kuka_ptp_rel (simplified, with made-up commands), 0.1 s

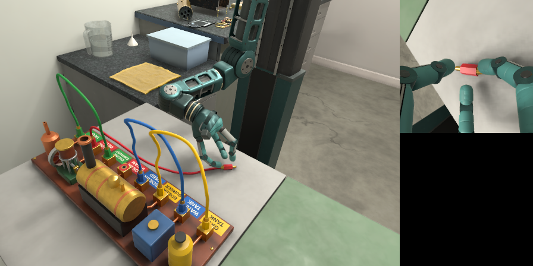R joints 10 0 85 72 -114 76, 314 134 44, -15 57 -81, 24 -77 -59, 34, tips 0 -25 153, 22 13 152, -22 13 152. Torso joints 833. Base. Camera 806 468 581, -59 -53 -61, -69 72 5

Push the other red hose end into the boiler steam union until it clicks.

PTP_REL {A1 0.22, A2 0.26, A3 -0.90, A4 0.32, A5 -0.12, A6 -0.09}
GRIP(34.5)
